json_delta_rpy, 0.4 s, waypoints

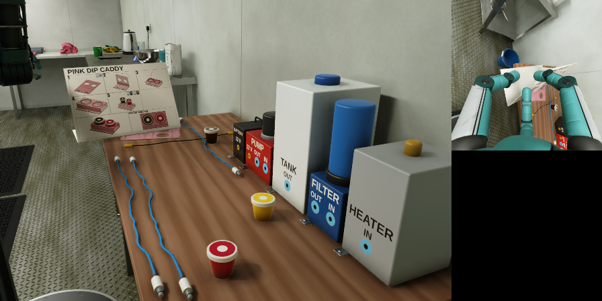R 104 497 262, 71 46 -53, 69 -59 42, 30, tips 0 -23 153, 20 12 153, -20 11 152. Base. Camera 115 -1053 450, 43 83 -35, 89 -46 0

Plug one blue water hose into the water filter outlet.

{"arm": {"position": {"x": -2.0, "y": -0.4, "z": 1.0}, "rotation": {"roll": 0.0, "pitch": -0.2, "yaw": 0.0}, "index": {"index_x": 0.5, "index_y": -0.1, "index_z": 0.1}, "middle": {"middle_x": 0.2, "middle_y": 0.1, "middle_z": 0.0}}, "base": {"forward": -62.6, "left": 5.1, "turn_left": -9.6}}
